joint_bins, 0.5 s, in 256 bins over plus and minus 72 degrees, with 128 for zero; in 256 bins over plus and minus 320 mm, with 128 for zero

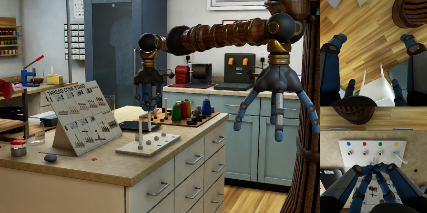R joints 6 80 -85 85 80 -94 46, 650 147 1037, -1 -1 -100, 84 54 -2, 6, tips 0 -11 180, 13 0 179, 1 15 180, -13 0 180. L joints 27 84 86 119 -87 -96 -56, 150 748 1098, 0 0 -100, 0 -100 0, 195, tips 0 110 179, 110 0 179, 0 -110 179, -110 0 179. Torso joints 404. Base. Camera 248 2052 1376, 18 -97 -17, -98 -18 0

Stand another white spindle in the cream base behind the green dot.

121 125 127 121 125 131 128 1 128 128 128 128 128 128 128 128 128 128 128 128 128 128 128 128 128 128 128 255 128 128 128 128 128 128 128 128 128 128 128 128 128 128 128 128
